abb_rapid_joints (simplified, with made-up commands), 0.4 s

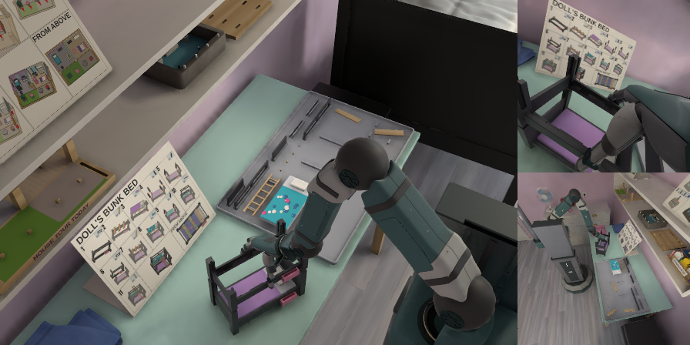R joints 96 44 126 -28 24, 36 -490 160, 24 -10 -97, -42 -91 -1, 96, tips 16 -15 122, 22 110 121, 5 110 125. Torso joints 757. Base. Camera 753 -33 1508, -56 -35 -75, -52 85 -1
MoveAbsJ [96.1,43.5,125.9,-28.2,24.0], v10, fine, tool0;
g_MoveTo 96.0;
Set_thumb [16.1,-15.2,121.7];
Set_index [21.8,110.5,121.4];
Set_middle [4.7,109.5,124.7];
Set_torso [757.1];
Set_base [0.0,0.0,0.0];

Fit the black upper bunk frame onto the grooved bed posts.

MoveAbsJ [96.1,45.5,125.2,-29.4,24.0], v30, fine, tool0;
g_MoveTo 94.8;
Set_thumb [13.0,13.8,124.7];
Set_index [20.7,75.6,127.3];
Set_middle [4.1,84.6,126.6];
Set_base [0.1,0.0,0.0];
